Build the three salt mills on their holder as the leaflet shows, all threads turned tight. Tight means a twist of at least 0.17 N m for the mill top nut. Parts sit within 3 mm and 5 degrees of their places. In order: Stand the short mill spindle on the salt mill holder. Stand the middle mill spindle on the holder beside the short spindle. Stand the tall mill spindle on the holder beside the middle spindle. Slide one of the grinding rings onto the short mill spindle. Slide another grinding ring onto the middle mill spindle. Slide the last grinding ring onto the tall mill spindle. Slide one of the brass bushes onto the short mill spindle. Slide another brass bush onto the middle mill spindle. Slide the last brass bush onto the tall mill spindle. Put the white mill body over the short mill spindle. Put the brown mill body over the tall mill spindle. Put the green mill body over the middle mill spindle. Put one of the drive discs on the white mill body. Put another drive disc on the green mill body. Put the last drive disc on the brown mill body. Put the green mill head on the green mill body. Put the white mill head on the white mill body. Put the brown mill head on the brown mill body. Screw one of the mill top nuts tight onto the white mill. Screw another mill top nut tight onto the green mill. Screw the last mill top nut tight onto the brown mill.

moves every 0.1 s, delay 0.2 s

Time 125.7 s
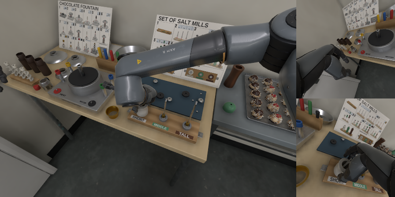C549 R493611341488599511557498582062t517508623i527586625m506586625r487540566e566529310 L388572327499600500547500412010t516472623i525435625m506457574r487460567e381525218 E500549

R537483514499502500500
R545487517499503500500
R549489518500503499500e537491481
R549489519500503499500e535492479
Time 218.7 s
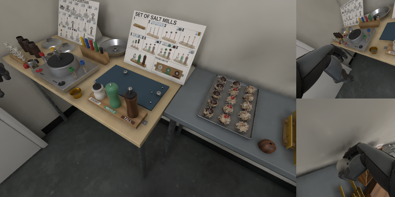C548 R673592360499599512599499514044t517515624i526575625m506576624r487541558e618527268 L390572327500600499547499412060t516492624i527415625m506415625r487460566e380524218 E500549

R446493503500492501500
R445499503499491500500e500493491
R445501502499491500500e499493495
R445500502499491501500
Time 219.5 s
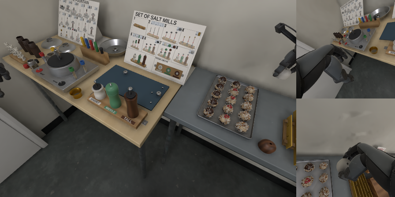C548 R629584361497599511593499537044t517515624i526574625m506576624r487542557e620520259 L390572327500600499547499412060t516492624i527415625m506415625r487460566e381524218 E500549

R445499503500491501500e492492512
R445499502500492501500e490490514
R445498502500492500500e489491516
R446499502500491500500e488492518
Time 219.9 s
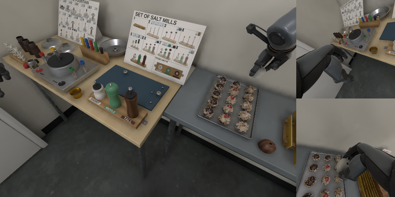C548 R605583362496599510587499550044t517515624i526574625m506576624r487542557e617518263 L390572327500600499547499412060t516492624i527415625m506415625r487460566e380524218 E500549

R446499502499491501500e486491519
R445499502499491501500
R445499502500491500500
R445499502500491500500
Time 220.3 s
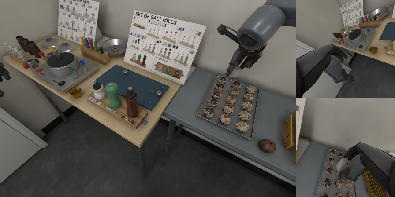C548 R581582363495599509580499560044t517515624i526574625m506576624r487542557e612514271 L390572327500600499547499412060t516492624i527415625m506415625r487460566e381524218 E500549

R445500502500491501500
R446501502500491501500e475492523
R447501502500491500500
R446501502500492500500
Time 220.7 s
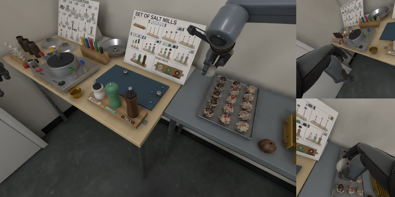C548 R557582363494599508571499570044t517515624i526574625m506576624r487542557e603511281 L390572327500600499547499412060t516492624i527415625m506415625r487460566e381524218 E500549

R445502502500492501500
R445502502501491501500
R446502501501491500500t502517498r500501499
R446502501500491500500e465499518
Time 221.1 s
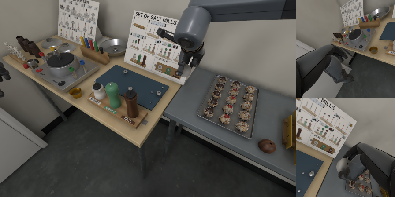C548 R533583364493600507561499579044t517515624i526575625m506576624r487542557e590509291 L390572327500600499547499412060t516492624i527415625m506415625r487460566e381524218 E500549

R446502502500491501500e463501516
R446501502500491501500
R446502501500491500500
R446502502501491500500
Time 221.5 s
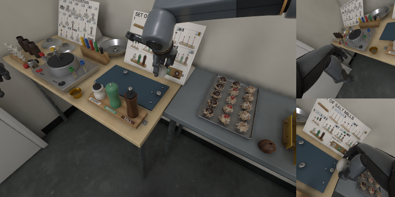C548 R509584365492600506550499586044t517515624i526575625m506576624r486543556e575509299 L390572327500600499548499412060t516492624i527415625m506415625r487460566e381524218 E500549

R446502502501491500500
R446501502501491501500
R446502502500492501500
R446502502500492500500
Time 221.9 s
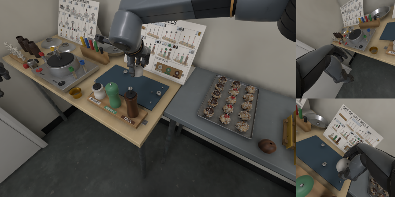C548 R485585365492600505538499592044t517515624i526575625m506576624r486543556e558512305 L390572327500600499547499412060t516492624i527415625m506415625r487460566e381524218 E500549

R446502502501491500500
R446502502501491501500
R446502502501491501500
R456506502501493501500
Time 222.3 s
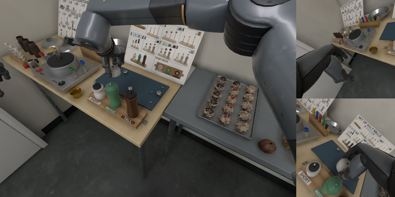C548 R461586366492600503526499597044t517515624i526575625m506576624r486543556e539519306 L390572327500600499548499412060t516492624i527415625m506415625r487460566e381524218 E500549

R471512501501495501500
R486512501
R497506501
R501501501
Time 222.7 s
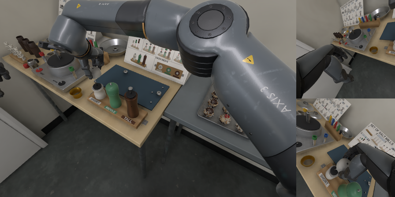C548 R442589366491600502516500599044t517515624i526575625m506576624r486543556e524528303 L390572327500600499547499412060t516492624i527415625m506415625r487460566e381524218 E500549

hold
hold
R500506500
R501512500
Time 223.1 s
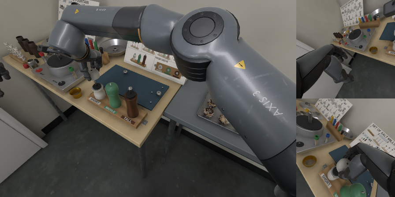C548 R441591366490599503515499599044t517515624i526575625m506576624r486543556e522529303 L390572327500600499547499412060t516492624i527415625m506415625r487460566e380524218 E500549

R501514500
R501512500
R500510500
R500509499
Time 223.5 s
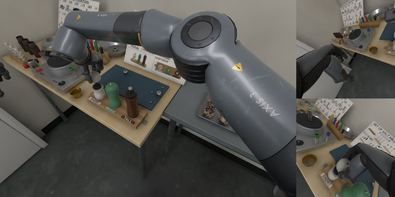C548 R441595366490599503515499599044t517515624i526575625m506576624r486543556e522531303 L390572327500600499547499412060t516492624i527415625m506415625r487460566e381524218 E500549

hold
hold
hold
R500509500
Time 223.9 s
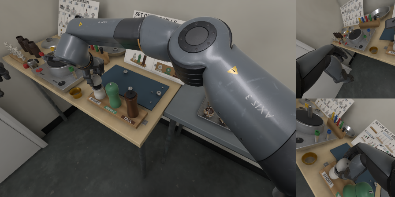C548 R441599366490599503515499599044t517515624i526575625m506576624r486543556e522532304 L390572327500600499547499412060t516492624i527415625m506415625r487460566e381524218 E500549

R500517500
R500518500
R501513501
R501507500
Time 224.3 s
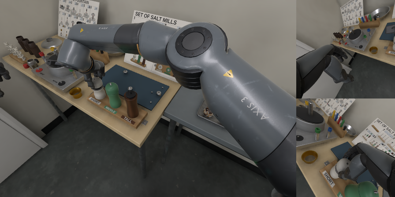C548 R441603366490599503515499599044t517515624i526575625m506576624r486543556e521534304 L390572327500600499547499412060t516492624i527415625m506415625r487460566e381524218 E500549

hold
hold
hold
Rt501513498i500494499m500494499
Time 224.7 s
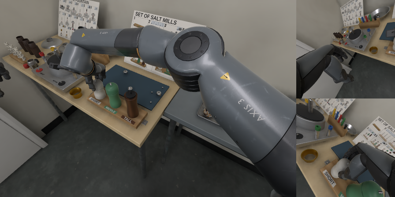C548 R441606367490599503515499599044t517515624i526575625m506575624r486543556e521536304 L390572327500600499547499412060t516492624i527415625m506415625r487460566e381524218 E500549

Rt500504500i500498500m500498500
Rt500499500i500501500m500501500
Rt500499500i500501500m500501500
Rt500499500i500502500m500502500
Rt500498500i500503500m500503500
Rt500495500i501507500m500506500r500499502
Rt500494500i501508500m500507500r500499505
Rt500496500r500499505
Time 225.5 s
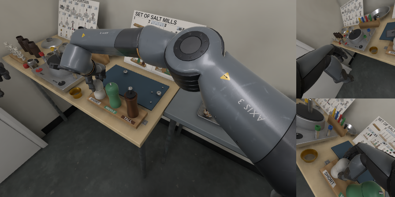C548 R441606367490599503515499599051t517511624i526578625m506579625r486543556e521536304 L390572327500600499547499412060t516492624i527415625m506415625r487460566e381524218 E500549

Rt499500500r500499505
Rr500499505
Rt500502500r500499505
hold
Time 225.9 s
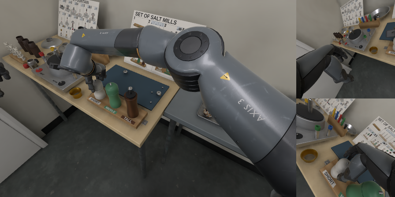C548 R441606367490599503515499599061t517507624i527585625m506585625r487541562e521536304 L390572327500600499547499412060t516492624i527415625m506415625r487460566e381524218 E500549

hold
R500498500r500500501
R500489500
R501478501
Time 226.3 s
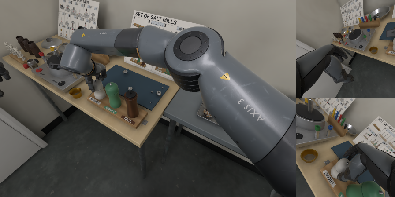C548 R441606367490599503515499599060t517508624i527585625m506585625r487540566e521536304 L390572327500600499547499412060t516492624i527415625m506415625r487460566e381524218 E500549

R505472502
R512469505500502500500
R522468509500504500500
R533469513499506500500
